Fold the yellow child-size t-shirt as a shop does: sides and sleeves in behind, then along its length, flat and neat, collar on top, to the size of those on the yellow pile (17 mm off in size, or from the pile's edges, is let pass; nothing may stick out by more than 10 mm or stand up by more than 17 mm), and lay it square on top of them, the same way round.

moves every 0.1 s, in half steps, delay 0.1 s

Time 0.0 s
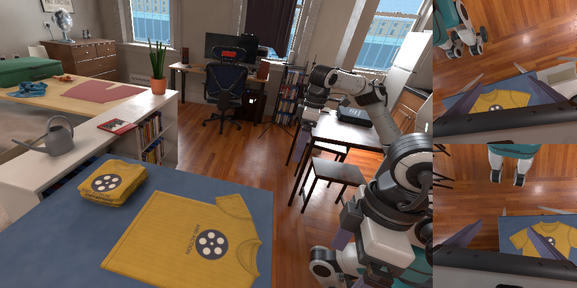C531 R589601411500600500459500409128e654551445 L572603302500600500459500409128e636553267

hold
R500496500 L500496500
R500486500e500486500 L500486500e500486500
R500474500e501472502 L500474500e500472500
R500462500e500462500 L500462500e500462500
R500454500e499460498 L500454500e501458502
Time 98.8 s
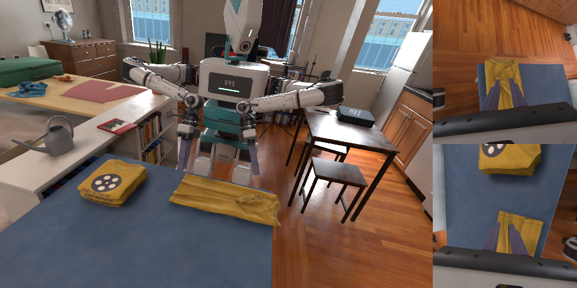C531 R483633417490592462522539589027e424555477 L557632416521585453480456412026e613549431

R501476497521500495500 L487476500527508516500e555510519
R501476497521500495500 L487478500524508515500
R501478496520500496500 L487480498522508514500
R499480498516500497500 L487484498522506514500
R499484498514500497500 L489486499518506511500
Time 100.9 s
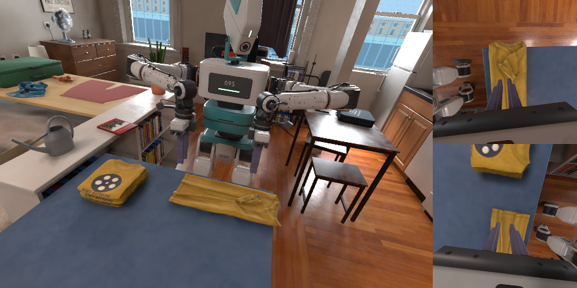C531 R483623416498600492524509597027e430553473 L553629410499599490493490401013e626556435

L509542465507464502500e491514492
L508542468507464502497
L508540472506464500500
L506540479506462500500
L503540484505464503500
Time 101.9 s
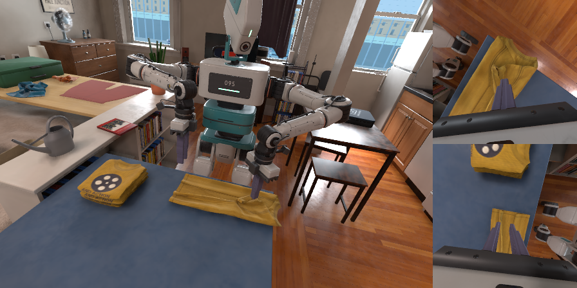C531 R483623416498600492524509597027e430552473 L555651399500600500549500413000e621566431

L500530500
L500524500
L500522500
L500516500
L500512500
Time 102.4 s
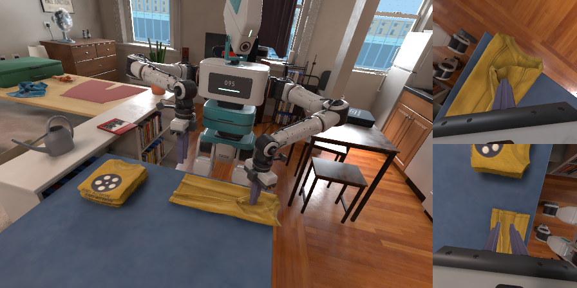C531 R483623416498600492524509597027e430552473 L555658399500600500548500413000e620568430

L500508500
L500504500
L500502500
hold
hold
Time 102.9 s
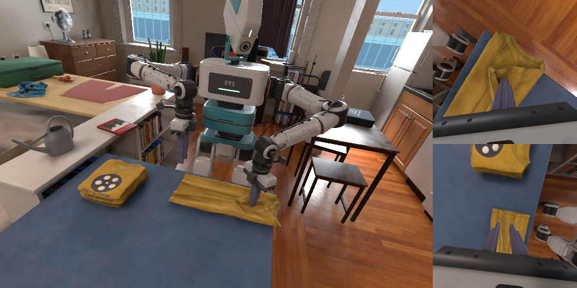C531 R483623416498600492524509597027e430552473 L555659399500600500548500412000e620569430

hold
L500500500500500500540
L498500501500500500540
L499500503500500500540
L501500502500500500540
L500500500500500500540
L500500500500500500540
L500500500500500500540
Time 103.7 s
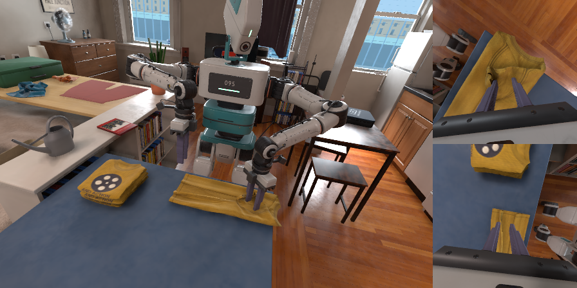C531 R483623416498600492524509597027e430552473 L555659400500600500548500412059e620569430

L500500500500500500540
L500500500500500500525
hold
hold
L500502500
L498502501
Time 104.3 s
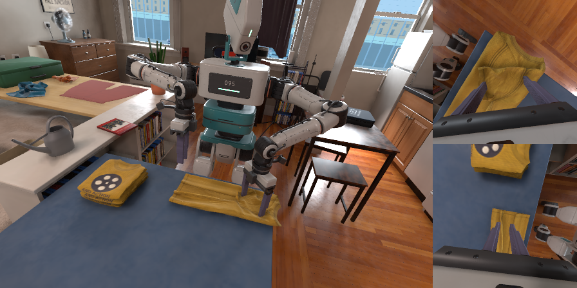C531 R483623416498600492524509597027e430552473 L555660400500600500548500413104e620569430

L499502503
hold
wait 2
L498500501
hold
hold
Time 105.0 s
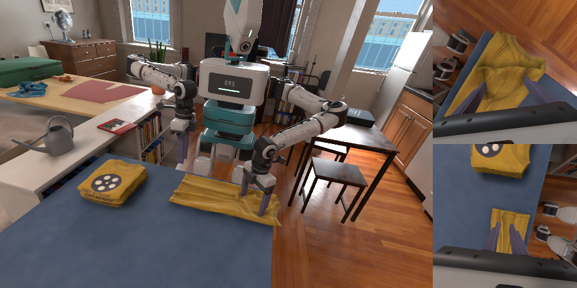C531 R483623416498600492524509597027e430552473 L555660400500600500548500413104e619569430

hold
L500500500500498500518
L497500499500494500500
L493500498500488500500
L489500497500484500500
L489500497500480500500
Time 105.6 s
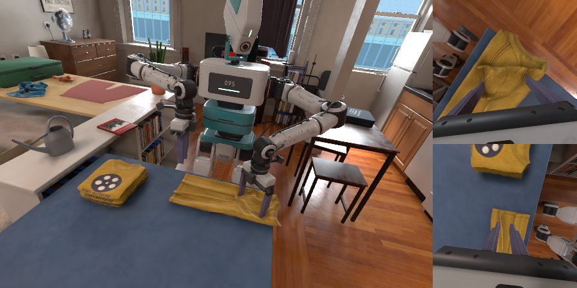C531 R483623416498600492524509597027e430552473 L553660400500600500555500417122e618570430

L490500495500480500500
L490500495500480500500
L489500497500480500500
L489500497500480500500
L491500497500482500500
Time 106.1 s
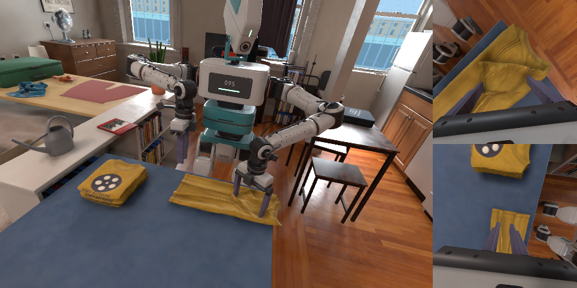C531 R483623416498600492524509597027e430552473 L550660399500600500571500429122e615570429

L493500498500488500500
L496500499500492500500
hold
hold
L500498500
L500494500
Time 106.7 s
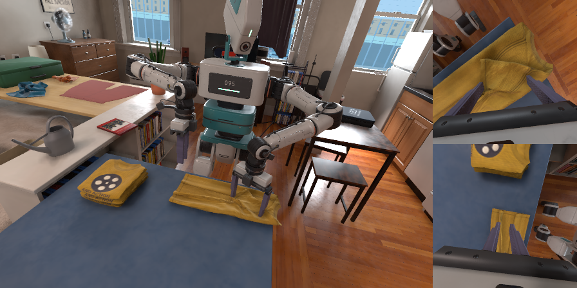C531 R483623416498600492524509597027e430552473 L549660399500600500575500434122e614570428

L499488498
L501484497
L501480497e505484503
L503478497e505480503
L505484496e503490501
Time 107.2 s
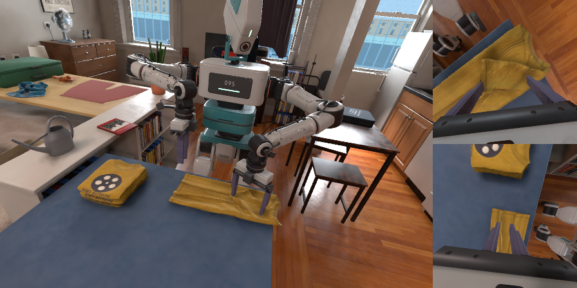C531 R483623416498600492524509597027e430553473 L549656398500600500575500434122e615567429

L508490493
L518494485
R500498500 L528496478
L530498477
L527500478
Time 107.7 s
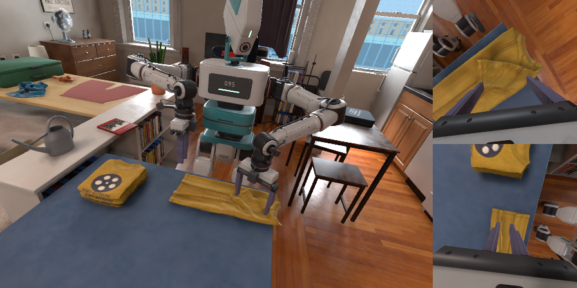C531 R483623416498600492524509597027e430553473 L554653394500600500575500434122e618567430

L516504486
L507508496
L502514499
L502520499
L502522499
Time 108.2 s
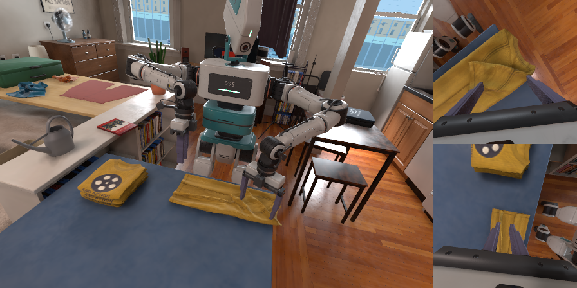C531 R483623416498600492524509597027e430553473 L557656392500600500575500434122e619569430

L500522500
L500520500
L500516500
L500510500
L500506500
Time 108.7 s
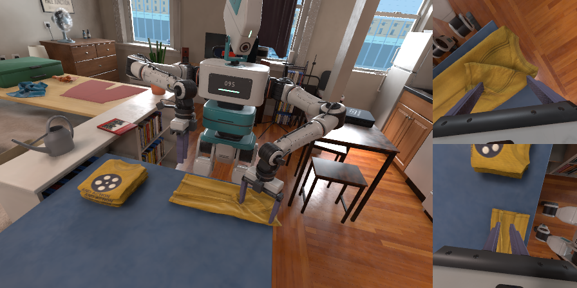C531 R483623416498600492524509597027e430553473 L557661392500600500575500434122e618571430

hold
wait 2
L501496502
L501486502
L499474503e503482501
L495464504e503478501
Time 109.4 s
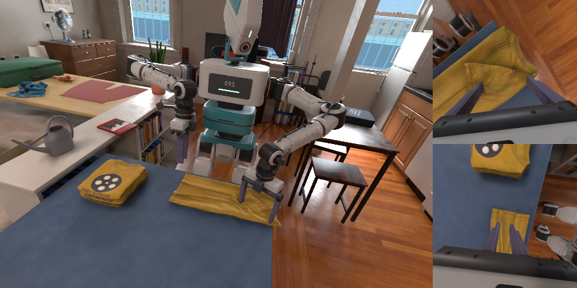C531 R483623416498600492524509597027e430552473 L558659392500600500575500434122e619569430

L495462504e503480501
L497464503e506480504
L497470503
L497478503
hold
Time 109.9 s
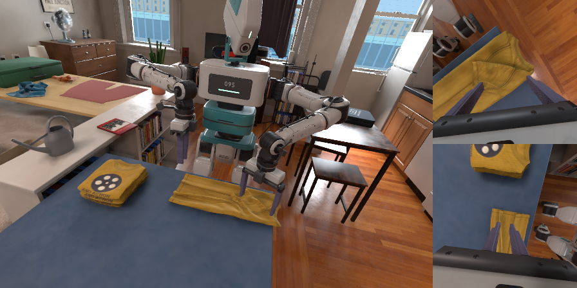C531 R483623416498600492524509597027e430553473 L556650393500600500575500434122e619565430

L500498500
R500502500
hold
L501500502500500500493
L499500509
L496500518
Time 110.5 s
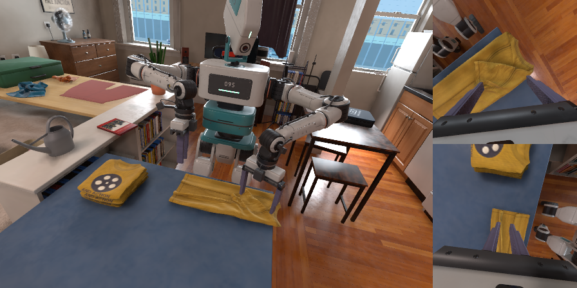C531 R483623416498600492524509597027e430553473 L556649394500600500575500434122e620565430

L492500534500500500493
L489502548
L487504555500500500493
L487506555
L489506550500500500493
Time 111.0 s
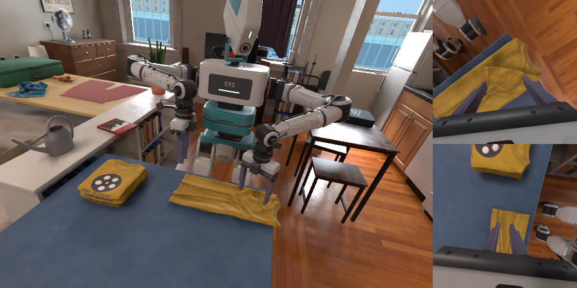C531 R483623416498600492524509597027e430553473 L554649405500600500575500434102e622565431

L492508540
L493514530503500501493
L494520519e497500499
L496526512500500500493
L499528509
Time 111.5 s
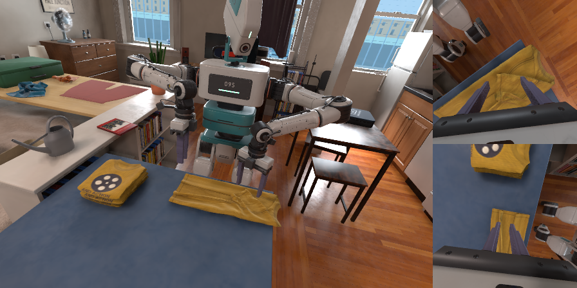C531 R483623416498600492524509597027e430553473 L552653414500600500575500434081e622565431

L500530506500500500493
L499524503
L498518501500500500493
L500510500
L504504499500500500493
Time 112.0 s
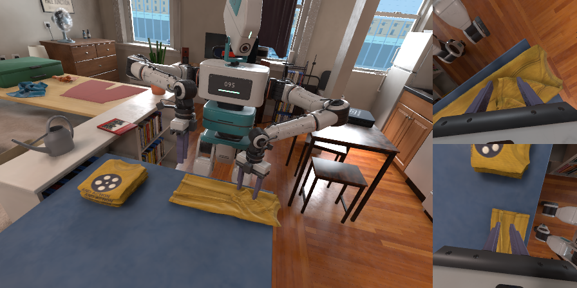C531 R483623416498600492524509597027e430553473 L551660415500600500575500434067e621568431

L506502498
L508500499500500500493
L512500498
L518500498500500500493
L520500497
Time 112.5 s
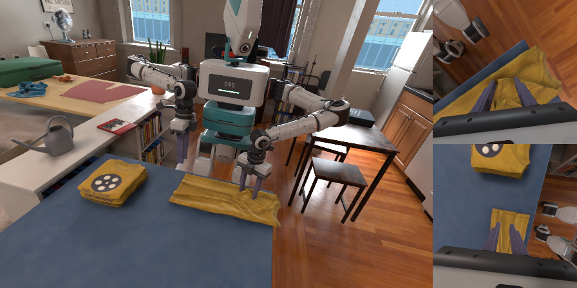C531 R483623416498600492524509597027e430553473 L554660415500600500575500434047e623568432

L520500497500500500493
L520500497
L520500497500500500493
L520500497
L518500496500500500493
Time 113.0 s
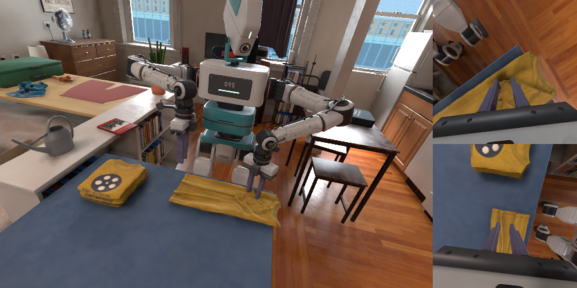C531 R483623416498600492524509597027e430553473 L559660414500600500575500434032e628569434

L514500497
L510500499500500500493
L508500499
L504500499500500500493
hold
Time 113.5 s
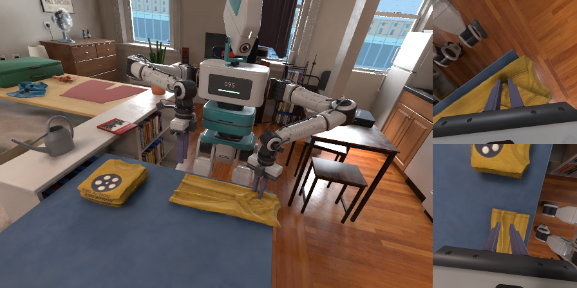C531 R483623416498600492524509597027e430553473 L563660413500600500575500434012e631569436

L498500501500500500496
hold
L500500500500500500497
hold
hold
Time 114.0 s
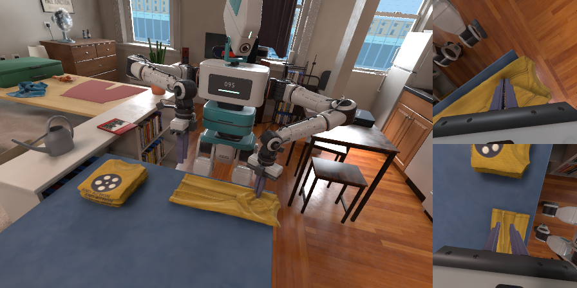C531 R483623416498600492524509597027e430553473 L563660413500600500575500434004e630569435

hold
L500492500
L499484498
L499472496
L497464492
L498466488e493480498
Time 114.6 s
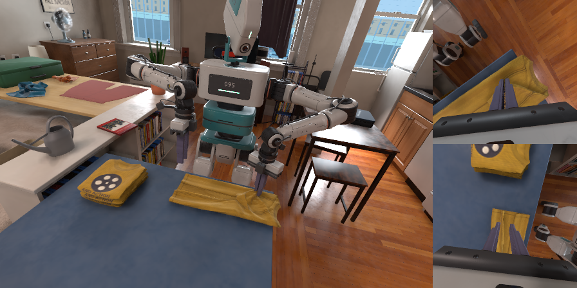C531 R483623416498600492524509597027e430553473 L562654412500600500575500434004e631567436

L500470481
L503474472
L506478460
L507484453
L510488448
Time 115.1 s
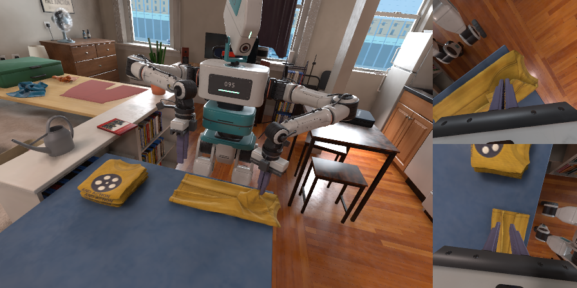C531 R483623416498600492524509597027e430553473 L563648403500600500575500434004e629564435

L509492459
L506496473
L502500487
L501500496
hold
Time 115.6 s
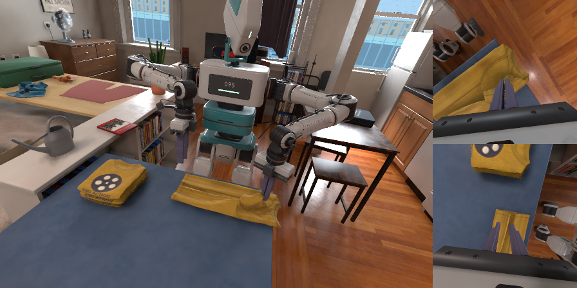C531 R483623416498600492524509597027e430553473 L564647397500600500575500434004e628564434

hold
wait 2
L499496498
L499492496500502500500
L496486493500504500500
L492480490500504500500
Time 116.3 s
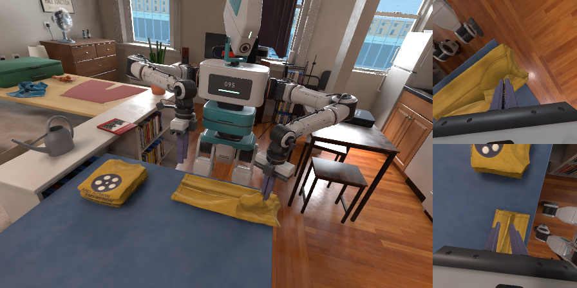C531 R483623416498600492524509597027e430553473 L564645396500600500574500433004e627563434

L489476487500506500500
L489474485500508500500
L490472484500508500500
L491472486500506500500e486480496
L491472486500506500500e484480495
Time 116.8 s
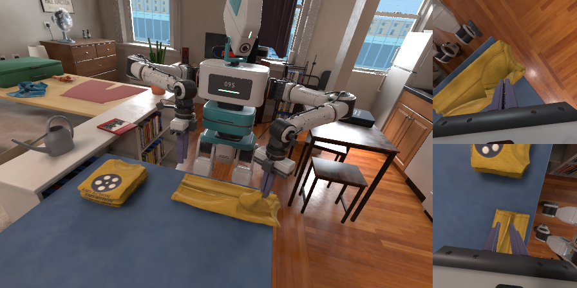C531 R483623416498600492524509597027e430553473 L561638392500600500570500429004e624560433

L491474486499508498500e483492493
L491476486500506500500e485494494
L492480488500506500500
L495482491
L496488495500502500500
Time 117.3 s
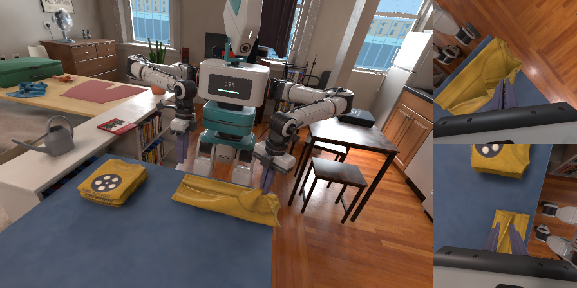C531 R483623416498600492524509597027e430553473 L559631389500600500566500425004e620558432

hold
hold
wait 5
L501502502497502499500
L501504504497502497500
L503506509494502496500
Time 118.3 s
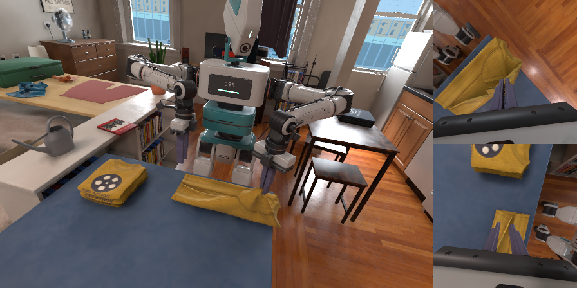C531 R483623416498600492524509597027e430553473 L559631389501600499565499424004e620557432

L506508513491502492500
L508512518488502489500
L510516522485504488500
L510520524482504485500
L513522525482504483500
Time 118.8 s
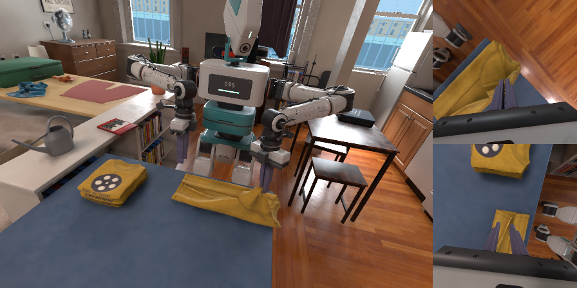C531 R483623416498600492524509597027e430553473 L561634393509599488563485424004e622556433

L510524524482506483500
L510526522480506484500
L511530521480504484500
L511534521480504484500e475502489
L511534520478506484500
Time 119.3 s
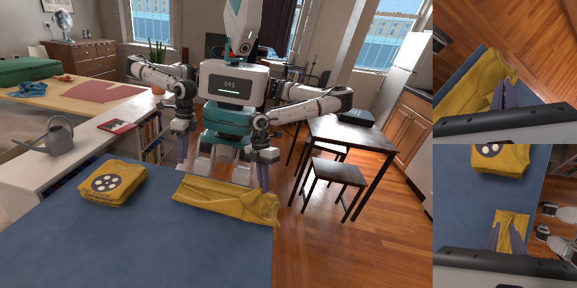C531 R483623416498600492524509597027e430553473 L564642400524592468555461427004e618557431

L510534516478506484500
L507534515480506484500
L504532511480504485500
L503528508484502489500
L502524506486502490500
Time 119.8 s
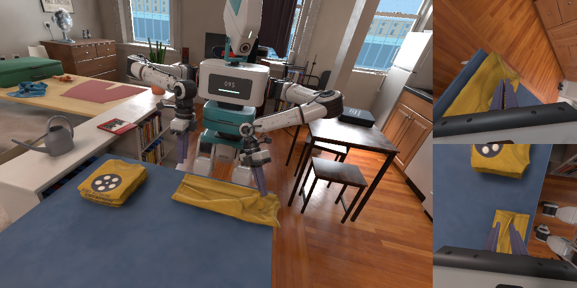C531 R483623416498600492524509597027e430553473 L566651404534580450545439434004e607562427

L503520503489500491500
L503518503491500492500
L501514502492500494500
L501510502494500496500
L500508500497500497500
